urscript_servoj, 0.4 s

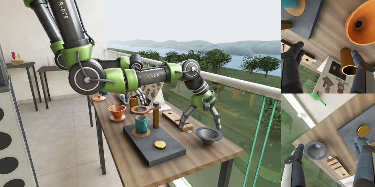R joints 20 4 91 -16 -59 -154, 518 -411 139, 0 1 -100, -74 68 1, 126, tips 0 -75 146, 12 74 146, -12 74 146. L joints -32 13 79 -27 -110 -48, 491 13 125, 14 -12 -98, -21 97 -15, 125, tips 0 72 146, 12 -70 147, -12 -70 147. Torso joints 817. Base. Camera -18 -744 471, 56 77 -31, 80 -59 -1
servoj([0.3569, 0.0742, 1.5965, -0.2797, -1.0309, -2.6876]) # right
rq_move(0) # right
set_thumb([0.000, -0.075, 0.146]) # right
set_index([0.012, 0.074, 0.146]) # right
set_middle([-0.012, 0.074, 0.146]) # right
servoj([-0.5619, 0.2272, 1.3785, -0.4699, -1.9126, -0.8360]) # left
rq_move(3) # left
set_thumb([0.000, 0.072, 0.146]) # left
set_index([0.012, -0.070, 0.147]) # left
set_middle([-0.012, -0.070, 0.147]) # left
set_torso([0.817])
set_base([0.000, 0.000, 0.0000])

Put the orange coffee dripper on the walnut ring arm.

servoj([0.3564, 0.0752, 1.5948, -0.2806, -1.0305, -2.6869]) # right
set_middle([-0.012, 0.073, 0.146]) # right
servoj([-0.5800, 0.0202, 1.6287, -0.6666, -1.8210, -1.3052]) # left
rq_move(2) # left
set_base([0.000, 0.000, -0.0002])
